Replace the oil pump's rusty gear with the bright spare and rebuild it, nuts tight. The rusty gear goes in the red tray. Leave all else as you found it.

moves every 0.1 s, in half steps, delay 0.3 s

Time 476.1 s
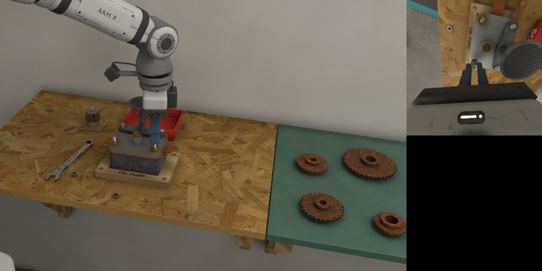C533 R481648475499600500492500600013e415549423

hold
R500488500
R508480498
R533500499
R562534499
R579560499
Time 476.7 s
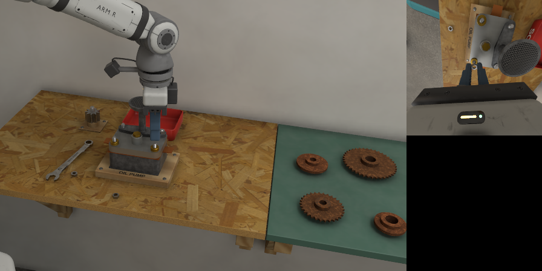C533 R481645475499600499492500600013e414548423

R578566497
R565574496
R554580500
R533574499
R515560500
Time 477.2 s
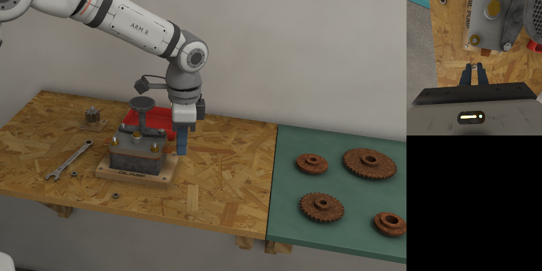C533 R499659474499600499492500600013e430556430

R502540499
R500526500500500500509
R500514500
hold
hold
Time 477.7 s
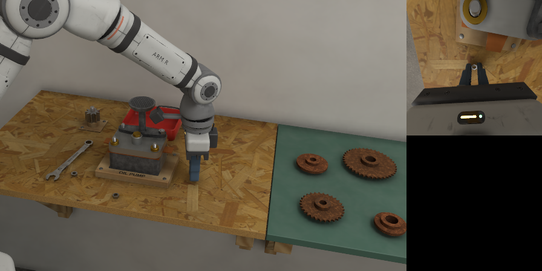C533 R503673474499600499492500600013e438562433

hold
hold
R500488500500506500500
R500476500500518500500
R498468501501550502500
R496468501499582502500
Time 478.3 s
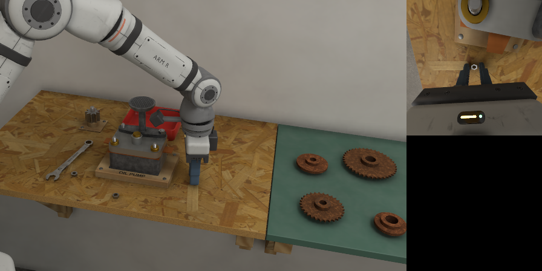C533 R503674474499600499492501600022e438562433

R493470504499600504500
R490472509499604504500
R489472511497604505500
R487472512495604505500
R485474513495604504500
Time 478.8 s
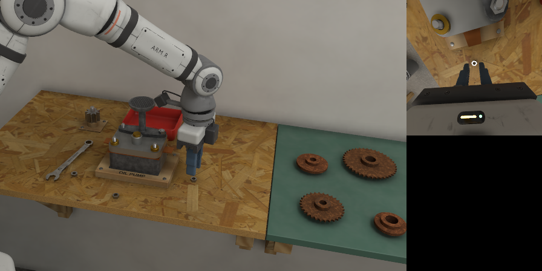C533 R502666475496600500551502586022e435560432

R485474513495604504500
R485474513495604504500
R485474513495604505500
R485474513493604506500
R485474514493604506500
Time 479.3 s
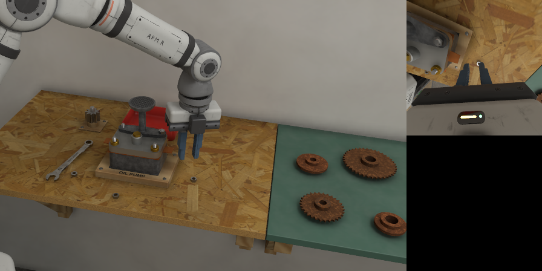C533 R499659478493600500599507511022e433558432

R485474514491604505500
R485472513491604505500
R485472513489604505500
R485474513489604507500
R485476513489604507500
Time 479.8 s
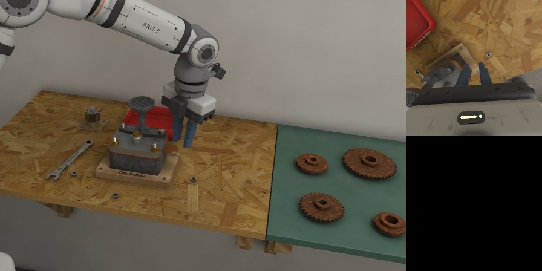C533 R495653482490599501567508426022e430557432

R485474513489604505500
R483472515487604506500
R483474515487604506500
R485476513485604506500
R486476510485604506500
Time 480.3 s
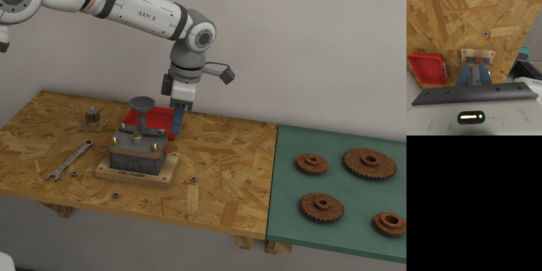C533 R491646485486599502481499402022e428556432

R487482512485602506500
R488490510485602506500
R489504507483602507500
R491516505483596507500
R492526502489568505500
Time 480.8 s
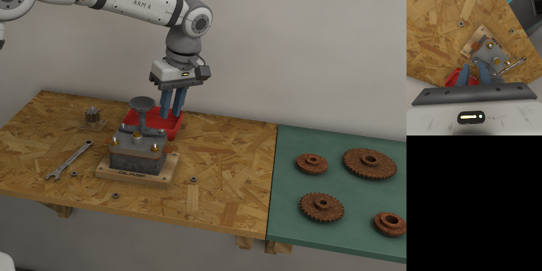C533 R487640489483598503411485457022e426555432

R494526502494536502500
R496516499
hold
R500500500500500500500
hold
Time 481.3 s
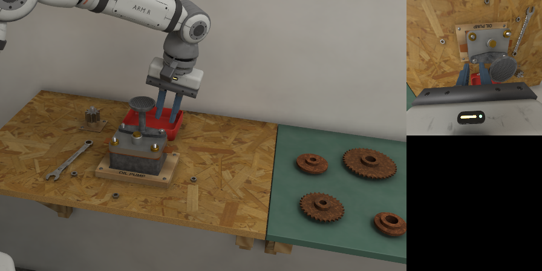C533 R485645489481598503403480517022e427556433

R500502500
R496514501
R494530502
R492536502
R494530502
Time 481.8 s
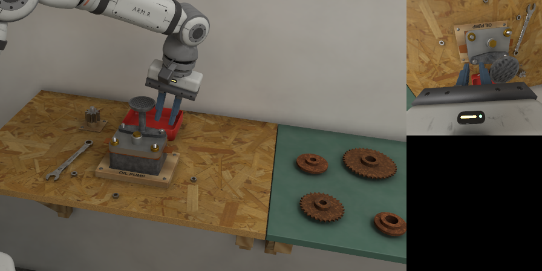C533 R485646489481598503403480517022e427556433

R496518499
hold
hold
R500500500500500500478
R500500500
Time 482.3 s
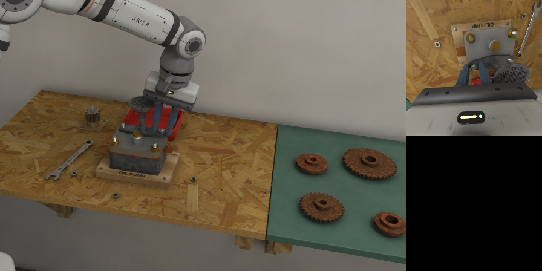C533 R483652490481598503403480517022e428557434

hold
hold
hold
hold
hold
hold
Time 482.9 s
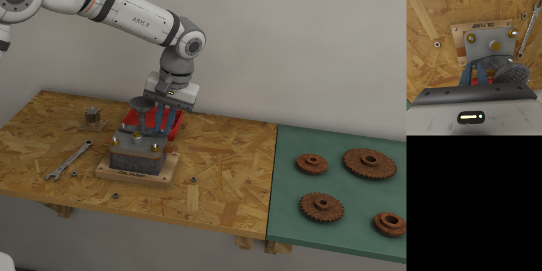C533 R483652490481598503403481517012e428557434

R500498500508456500500
R500498500516410500500
R500500500522388498500
R500500500522388498500
R500500500522388498500
R500500500522388498500
R500500500522388496500
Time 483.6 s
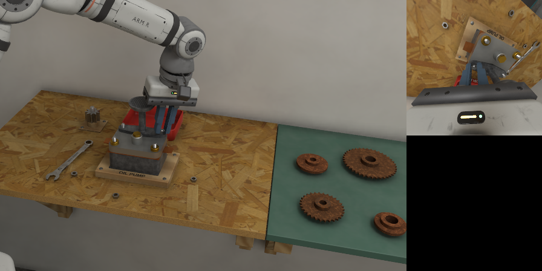C533 R483652490481598503416485448012e428557434

R500500500522388496500
R500500500522388496500
R500500500522388498500
R500500500524388496500
R500500500524388497500
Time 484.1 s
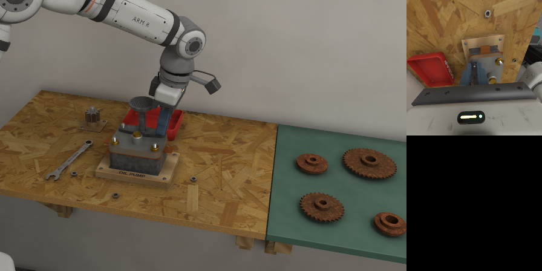C533 R483652490480598502499502400012e428557434

R501500502524388497500
R501502502522388498500
R501502502524388497500
R501502502524386497500
R501502502524386497500
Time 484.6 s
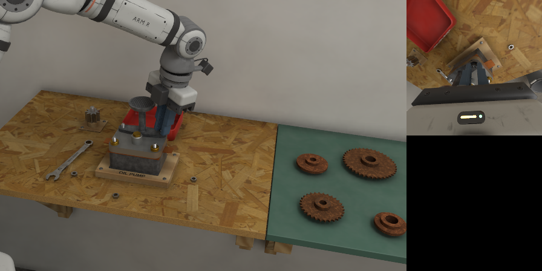C533 R483652489480598502583518447012e428557435

R501502502522388498500
R501502502522388498500
R501502502522388498500
R499502502522388498500
R499502502522388496500
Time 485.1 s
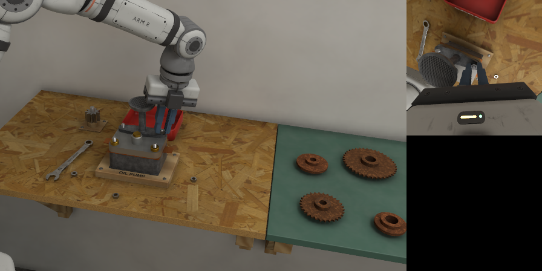C533 R483652490480598502587517546012e428557434

R498502501524388496500
R498502501522392498500
R498502501518410499500
R498502501514432498510
R498502501510462499508
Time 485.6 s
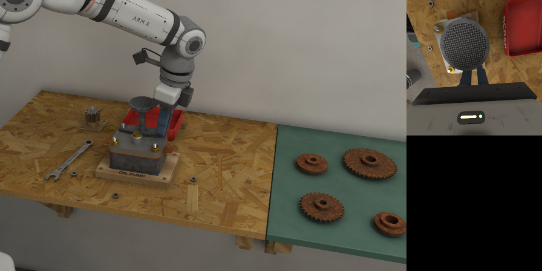C533 R483652490480598502508499600012e428557434

hold
hold
R500498500498510501500
R500498500490548501500
R500500500482590503500
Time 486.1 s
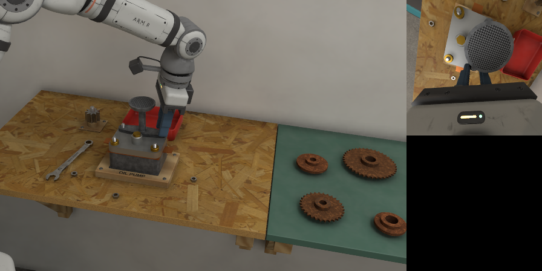C533 R483652490480598503477492597020e428557434

R500500500478614504500
R500500500478620504500
R500500500478620502500
R500498500476620503500
R500498500476620504500
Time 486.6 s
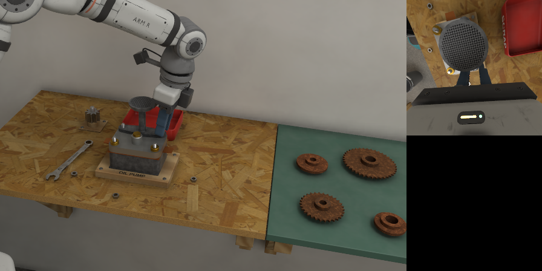C533 R483652490480598503549507587020e428557434

R500500500476620504500
R499500498478620504500
R500500500478618504500
R500500500476618504500
R500500500476620504500
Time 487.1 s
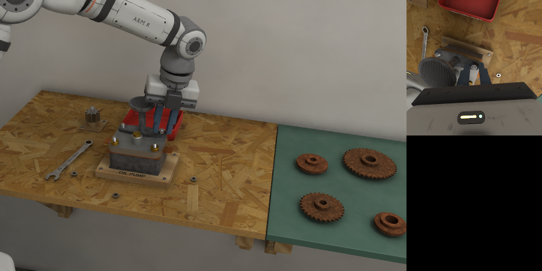C533 R483652490480598503598520496020e428557434

R500500500476620504500
R500498500478620504500
R500500500478620504500
R500498500476620503500
R500498500476620504500
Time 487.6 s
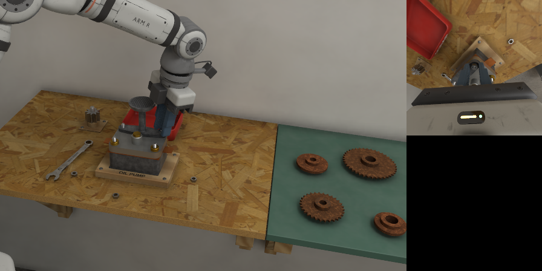C533 R483652490480598503541511410020e428557434

R500500500476620504500
R499500498478620504500
R500500500478618502500
R500500500476618504500
R500500500476620504500
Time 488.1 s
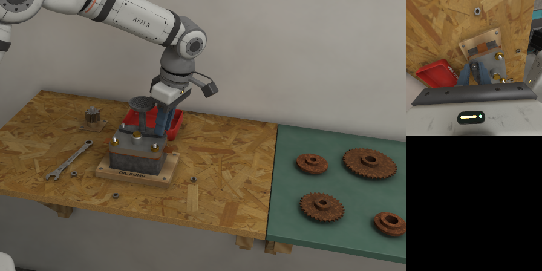C533 R483652490480598503440490421020e428557434

R500500500476620504500
R500498500478612502491
R500500500486572502500
hold
R500500500500504500500
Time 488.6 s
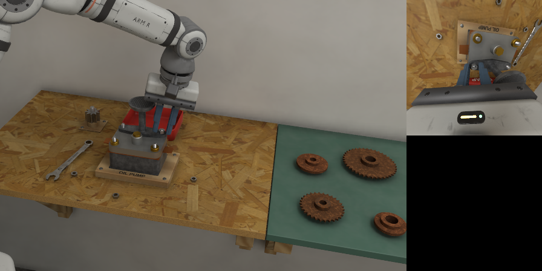C533 R483652490480598503403480515020e428557434

hold
hold
R500500500508454498500
R500500500518410497500
R500500500522388496500
R500500500522386498500
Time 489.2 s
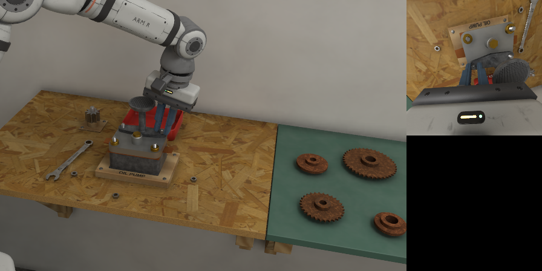C533 R483652490480598503403480517013e428557434

R500500500522384496500
R500500500522384496500
R500500500522386496500
R500500500522386498500
R500500500522384498500
